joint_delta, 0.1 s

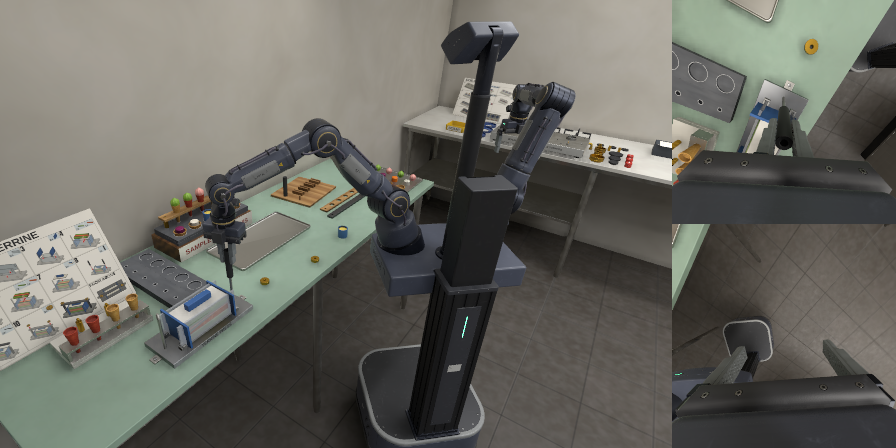R joints 7 5 -11 88 -18 81 -16, 386 -406 315, 0 0 -100, 0 -100 0, 110. L joints 111 26 8 66 1 69 -129, -71 717 177, -1 0 -100, -41 -91 0, 19. Torso joints 580. Base. Camera -1107 586 888, 85 -15 -50, -16 -99 3

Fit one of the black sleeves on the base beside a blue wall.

L493532497528497439502482
